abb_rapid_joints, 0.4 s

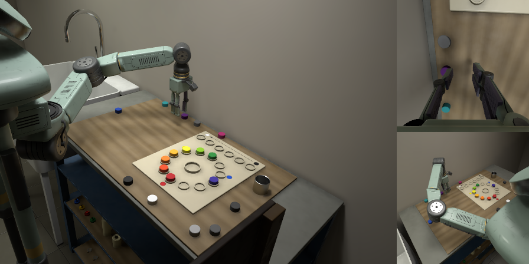R joints -44 105 79 82 78 101 48, 795 16 76, 3 0 -100, -100 -4 -3, 42. Torso joints 579. Base. Camera -28 -850 678, 64 58 -51, 71 -70 9
MoveAbsJ [-44.3,104.7,79.1,81.7,77.8,100.9,47.7], vmax, fine, tool0;
g_MoveTo 42.2;
Set_torso [579.4];
Set_base [0.0,0.0,0.0];

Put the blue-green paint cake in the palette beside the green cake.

MoveAbsJ [-47.7,103.9,80.0,71.8,80.6,100.9,62.5], vmax, fine, tool0;
Set_base [0.1,0.0,0.0];
